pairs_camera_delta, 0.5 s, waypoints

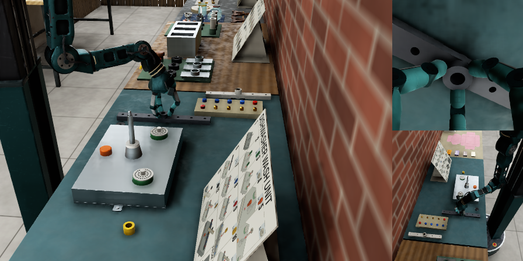R -122 -67 1490, 0 87 49, -99 -5 9, 28, tips 0 -23 152, 19 11 152, -20 11 152. Base. Camera 1504, 0 -87 -49

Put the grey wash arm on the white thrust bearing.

position x=+0 y=-17 z=-9 grip=-17 thumb thumb_x=+0 thumb_y=+30 thumb_z=-18 index index_x=-37 index_y=-21 index_z=-29 middle middle_x=+37 middle_y=-21 middle_z=-28 | base forward=+0 left=+0 turn_left=+0.0
